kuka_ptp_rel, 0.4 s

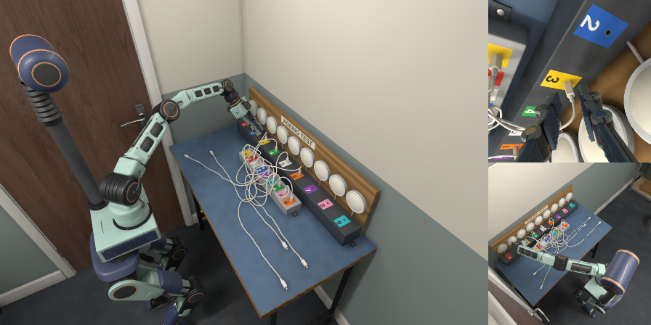R joints -44 66 -40 42 1 66 77, 734 238 139, 43 -41 -80, 73 68 4, 24. Torso joints 303. Base. Camera 117 -855 1024, 32 67 -66, 89 -46 -4

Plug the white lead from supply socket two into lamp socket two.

PTP_REL {A1 2.83, A2 -8.53, A3 5.47, A4 1.42, A5 7.53, A6 6.76, A7 0.70}
